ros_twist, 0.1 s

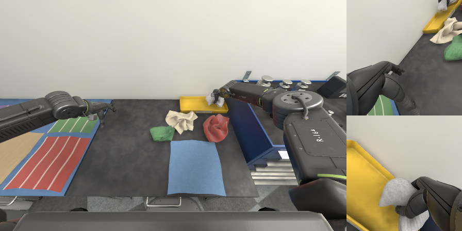R 712 -278 860, 3 0 -100, 100 0 3, 21, tips 13 22 105, 18 56 106, 3 54 105, -11 50 103, -23 50 92. L 480 311 962, 0 0 -100, -97 26 0, 81, tips 13 10 103, 20 -89 104, 5 -89 105, -8 -34 56, -17 -33 50. Base. Head 0 50. Camera 131 1 1398, 64 0 -77, 0 -100 0

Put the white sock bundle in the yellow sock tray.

right_twist: {linear: {x: 0.003, y: -0.006, z: -0.074}, angular: {x: 0.00, y: 0.00, z: 0.00}}
right_gripper: {position: 0.005}
right_thumb: {thumb_x: 0.000, thumb_y: 0.000, thumb_z: 0.000}
right_index: {index_x: 0.000, index_y: 0.000, index_z: 0.000}
right_middle: {middle_x: 0.000, middle_y: 0.000, middle_z: 0.000}
right_ring: {ring_x: 0.000, ring_y: 0.000, ring_z: 0.000}
right_little: {little_x: 0.000, little_y: 0.000, little_z: 0.000}
left_twist: {linear: {x: 0.000, y: 0.000, z: 0.000}, angular: {x: 0.00, y: 0.00, z: 0.00}}
left_gripper: {position: 0.081}
left_thumb: {thumb_x: 0.000, thumb_y: 0.000, thumb_z: 0.000}
left_index: {index_x: 0.000, index_y: 0.000, index_z: 0.000}
left_middle: {middle_x: 0.000, middle_y: 0.000, middle_z: 0.000}
left_ring: {ring_x: 0.000, ring_y: 0.000, ring_z: 0.000}
left_little: {little_x: 0.000, little_y: 0.000, little_z: 0.000}
cmd_vel: {linear: {x: 0.000, y: 0.000}, angular: {z: 0.00}}
head: {pan: 0.00, tilt: 0.00}
